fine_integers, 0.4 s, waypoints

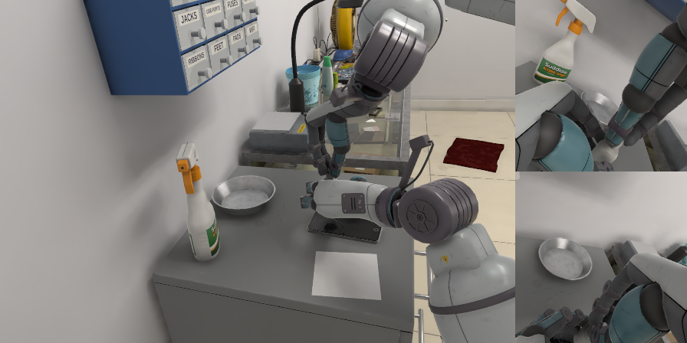R 653 -96 106, 0 0 -100, 77 -64 0, 4, tips 21 46 153, 33 65 154, 9 74 155. L 651 -92 56, 31 -85 -43, -94 -34 1, 23, tips 21 -36 153, 29 -80 154, 6 -80 154. Camera 529 572 468, 34 -81 -47, -94 -33 -11
65290,-9622,10561,-28444,-13258,-10,361,2112,4562,15289,3293,6546,15368,931,7382,15475,65058,-9230,5584,18369,-12745,11505,2294,2069,-3640,15302,2870,-7978,15406,582,-7970,15381

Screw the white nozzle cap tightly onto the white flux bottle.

65237,-9571,10390,-28433,-13284,26,1857,2110,3580,15284,3390,7814,15358,929,8229,15374,65064,-9179,5652,18374,-12730,11495,794,2679,-6866,14126,2873,-5889,14708,631,-6931,15001
